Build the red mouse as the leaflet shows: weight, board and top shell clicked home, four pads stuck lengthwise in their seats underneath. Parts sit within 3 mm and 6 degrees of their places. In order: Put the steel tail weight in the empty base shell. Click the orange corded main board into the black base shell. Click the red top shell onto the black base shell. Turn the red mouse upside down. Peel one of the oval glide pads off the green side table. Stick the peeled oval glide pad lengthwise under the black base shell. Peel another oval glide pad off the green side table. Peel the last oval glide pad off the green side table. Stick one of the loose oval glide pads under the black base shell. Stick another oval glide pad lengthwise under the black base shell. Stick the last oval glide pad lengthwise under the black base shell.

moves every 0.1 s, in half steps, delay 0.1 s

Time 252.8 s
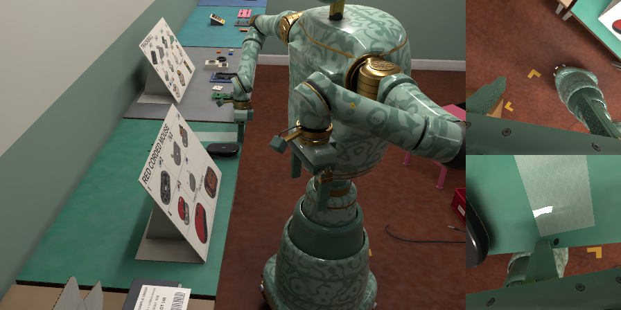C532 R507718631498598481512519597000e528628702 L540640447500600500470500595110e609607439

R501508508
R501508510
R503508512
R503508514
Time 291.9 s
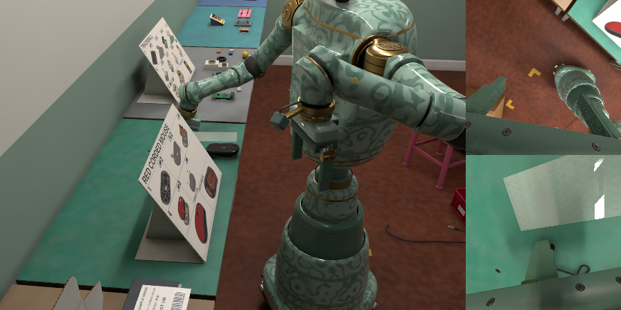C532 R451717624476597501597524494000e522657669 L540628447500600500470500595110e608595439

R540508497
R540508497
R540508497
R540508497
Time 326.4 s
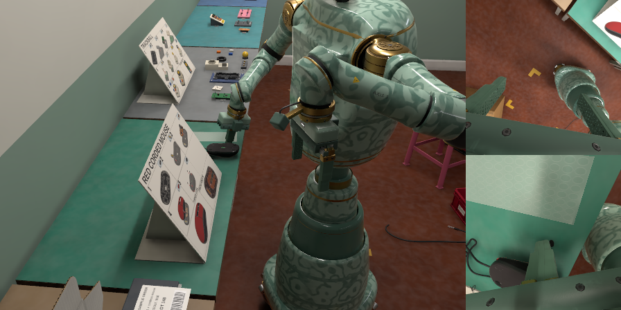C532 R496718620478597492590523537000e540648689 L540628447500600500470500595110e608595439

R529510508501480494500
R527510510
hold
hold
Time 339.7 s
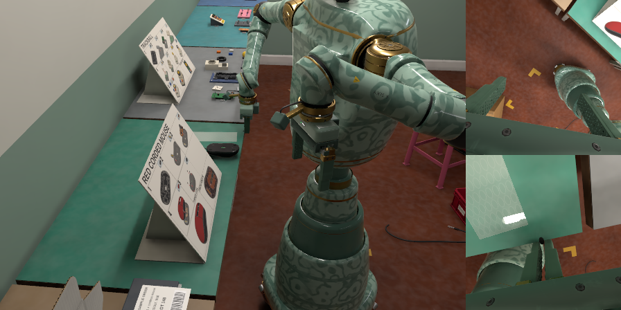C532 R514719651500600500513500599006e532616703 L540628447500600500470500595110e608595439

R502494498
R502490500
R502488500
R500492500
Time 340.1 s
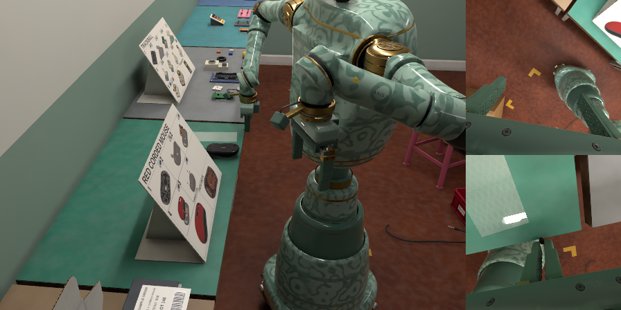C532 R514718651500600500513500599006e532615704 L540628447500600500470500595110e608595439

hold
hold
hold
R500480500
R500458498
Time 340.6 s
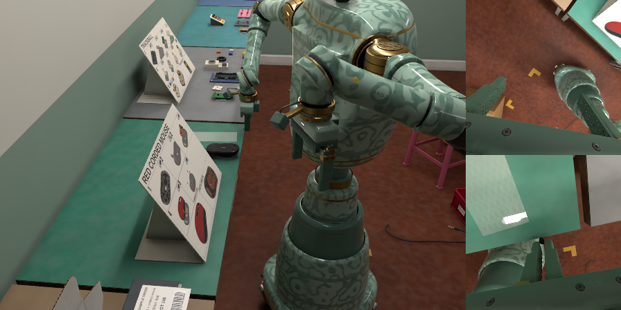C532 R514717651500600500513500599006e532614704 L540628447500600500470500595110e608595439

R491440487500500498500
R480436472500502496500
R460456451500504496500
R446484431500504496500
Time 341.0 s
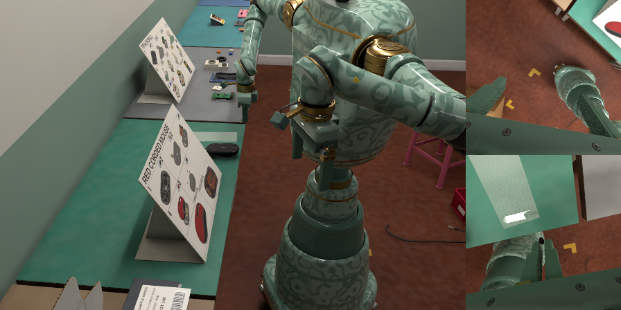C532 R511704647501600500514499599006e529607704 L540628447500600500470500595110e608595439

R438498423500504496500
R438500423502504496500
R436498420500504498500
R437500418500504498500
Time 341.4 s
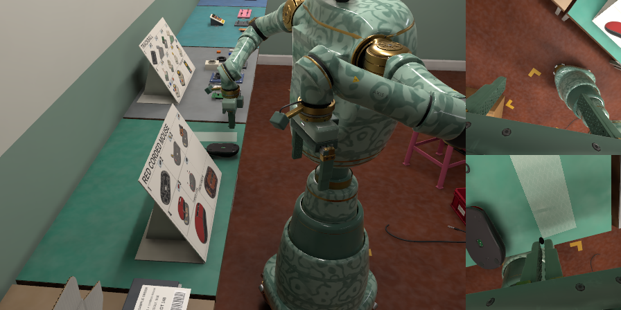C532 R498703630505600500516499599006e527629696 L540627447500600500470500595110e608595439

R438502423500504498500
R444504427500502498500
R462514449500502498500e475540442
R480524474
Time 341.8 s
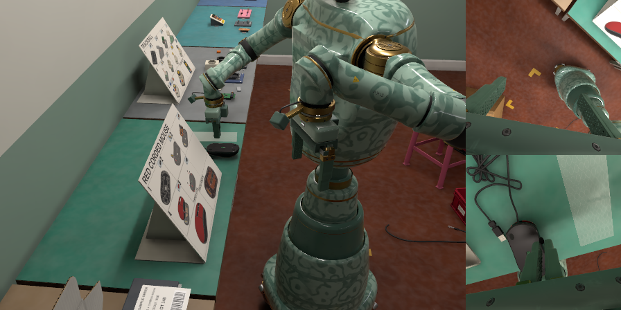C532 R485704613507600501517498598006e516644680 L540628447500600500470500595110e608595439

R493520491
hold
hold
hold
hold
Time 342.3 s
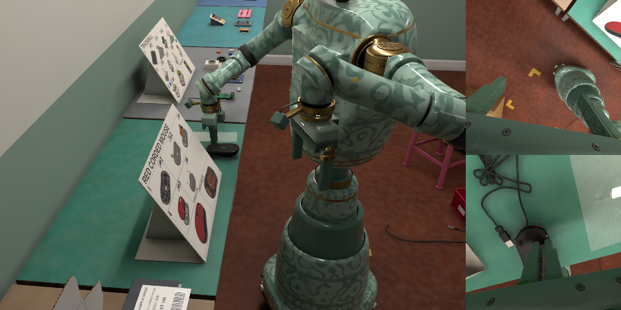C532 R483707611507600501518498598006e516648675 L540628447500600500470500595110e608595439

R504504502502502500500
R506510500504502500500
R504512500504500500500
R502510500
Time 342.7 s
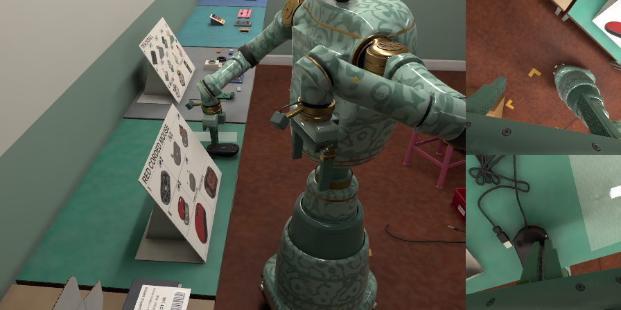C532 R484708611507600502519496598006e516649674 L540628447500600500470500595110e608595439

hold
hold
hold
R500500500500500500510
hold
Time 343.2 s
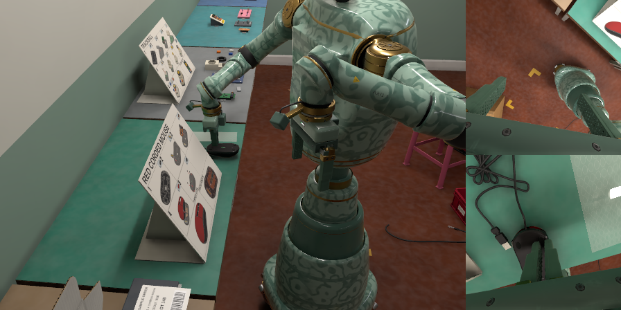C532 R484709611507600503519496598006e516649674 L540628447500600500470500595110e608595439

hold
hold
R502492500
R502480500
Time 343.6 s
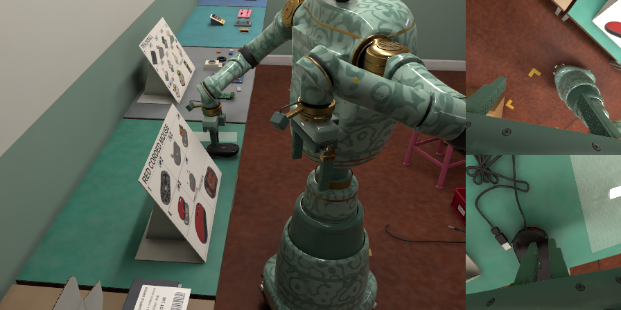C532 R484709611507600503519496598016e516649674 L540628447500600500470500595110e608595439

R500478500
R500488500
R500496502
hold
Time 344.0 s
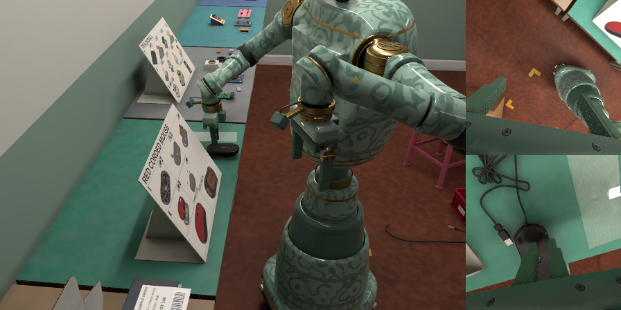C532 R484706611507600503519496598016e515648675 L540628447500600500470500595110e608595439

hold
R502500498500486500523
R504500496498470498540
R506500497496450498540
R506500495494434498530
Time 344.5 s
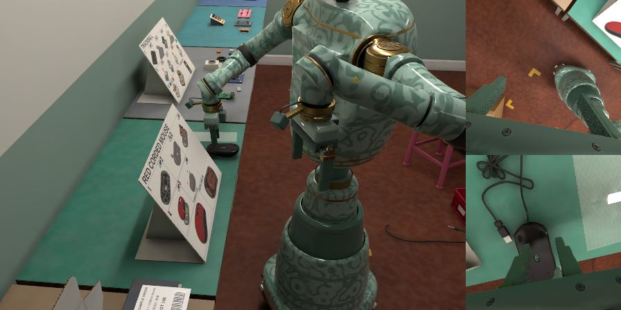C532 R485706611507600503508496600052e515648674 L540628447500600500470500595110e608595439

R508500495494426498500e504506496
R509500493494422498500e504508494
R511500493496422496500e502506496
R509500493496424496500
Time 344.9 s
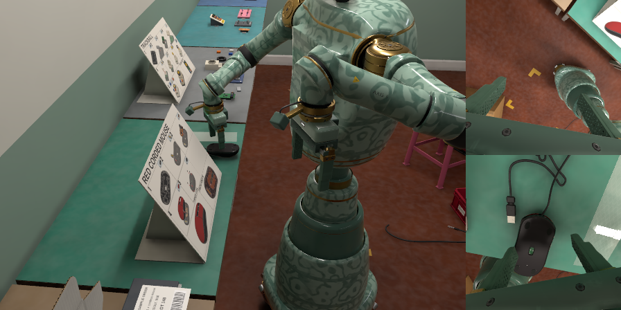C532 R486706610507600503455501590082e515648674 L540628447500600500470500595110e608595439

R511500491494430498500
R515502489494438498500
R519508488498464498500
R517512485
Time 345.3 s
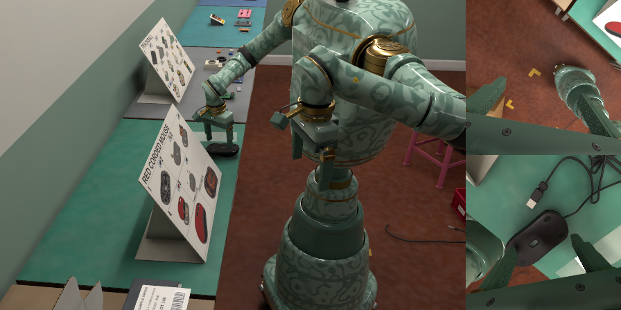C532 R489706608507600503416504554082e515649673 L540628447500600500470500595110e608595439

R513512491500498500500
R504510496
R500510500
R500510502
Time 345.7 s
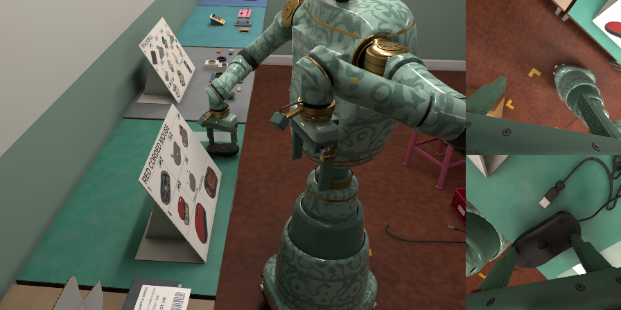C532 R491709606507600503413504549082e516651672 L540628447500600500470500595110e608595439

R500514502
R500516502
R502518502
R502516502
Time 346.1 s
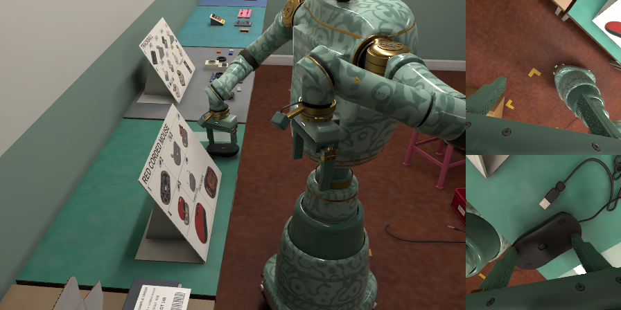C532 R491709606507600503413505549082e516651672 L540628447500600500470500595110e608595439

R502512502
R502508502
R500502502
R500496502
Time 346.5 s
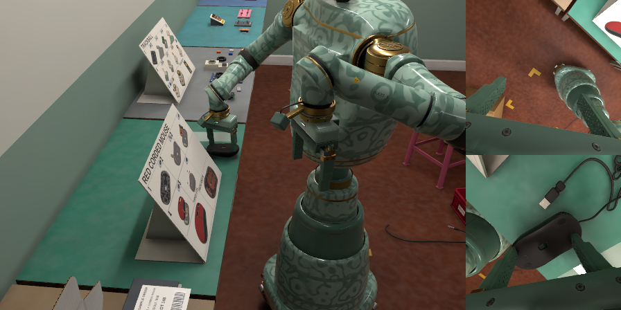C532 R491709606507600503413505549082e516651672 L540628447500600500470500595110e608595439

R500486500
R500476500
R500470500
R502474502
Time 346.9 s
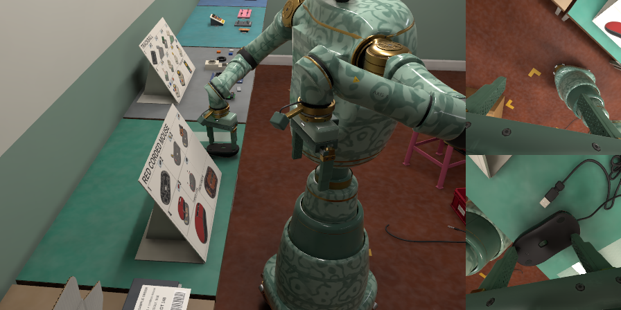C532 R491707606507600503413505550082e515650672 L540628447500600500470500595110e608595439

R500484500
R500494500
hold
hold
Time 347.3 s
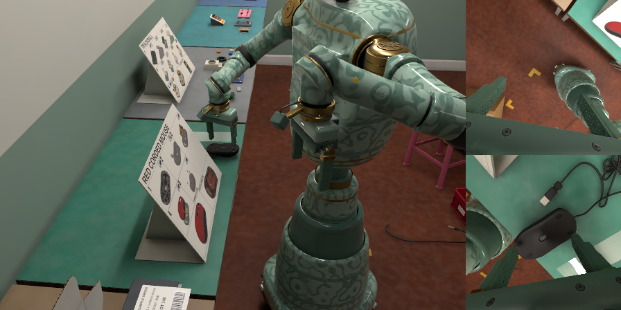C532 R491703606507600503413504550082e514648673 L540628447500600500470500595110e608595439

R502490518e511496515
R503480540500500500504e515480535
R503470564
R505462585
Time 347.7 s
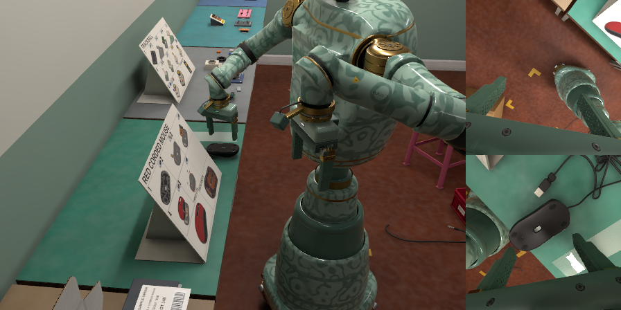C532 R492700612507600503413504550086e515646677 L540628447500600500470500595110e608595439

R506456593
R504456591500500500504
R504466569
R502476548
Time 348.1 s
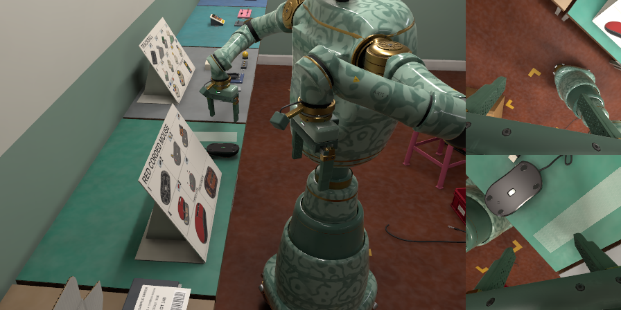C532 R492691631506600503414504550090e521629693 L540627447500600500470500595110e608595439

R500488526
hold
hold
R502500500
hold
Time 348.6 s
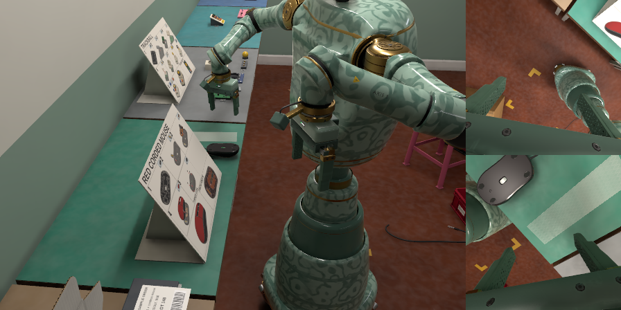C532 R492689636507600503414505550090e523621698 L540628447500600500470500595110e608595439

R500498500500498500500
R500498500
hold
hold
hold
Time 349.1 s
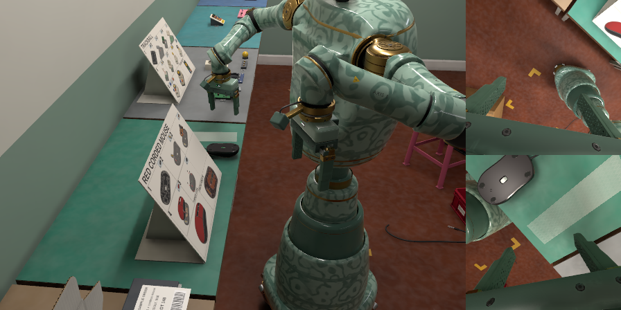C532 R492689636507600503413505550090e523621698 L540628447500600500470500595110e608595439

hold
hold
hold
hold
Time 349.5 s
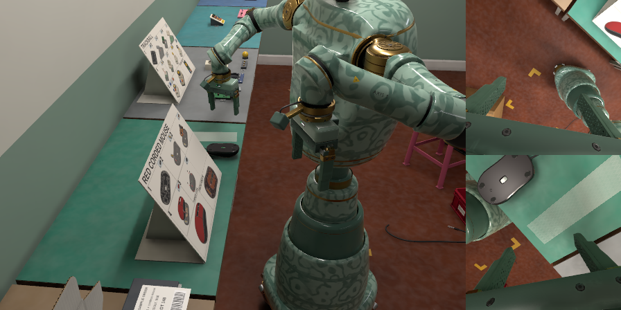C532 R493689636507600503413505550090e523621698 L540628447500600500470500595110e608595439

hold
hold
hold
hold
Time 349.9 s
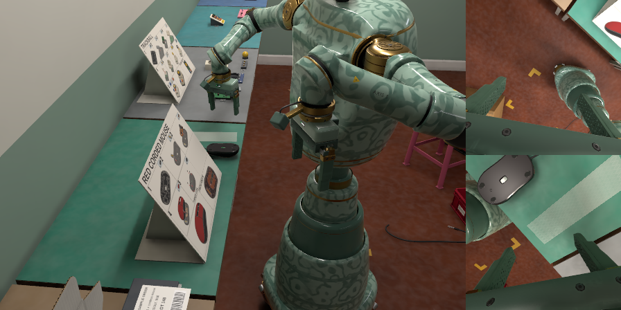C532 R493689636507600503413505550090e523621698 L540628447500600500470500595110e608595439

done
